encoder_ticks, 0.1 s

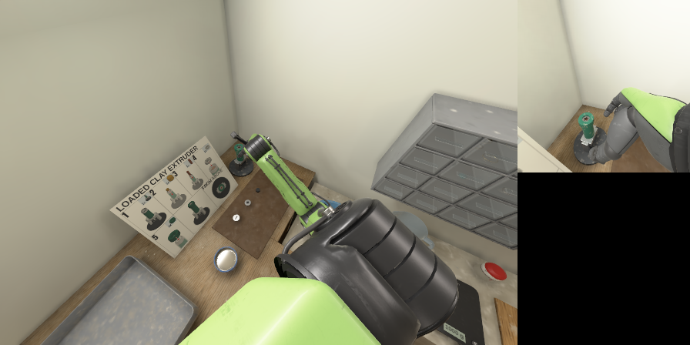R joints 12 26 111 -81 84, 574 -336 230, 53 22 -82, 39 -92 0, 43, tips 15 7 124, 15 87 126, 6 44 74, -10 40 66. Torso joints 866. Base. Head -38 52. Camera 109 -47 754, 49 -38 -78, -62 -79 0
2189,2345,3310,1128,2999,43,15,7,124,15,87,126,6,44,74,-10,40,66,866,0,0,2048,1614,2635

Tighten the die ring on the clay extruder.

done
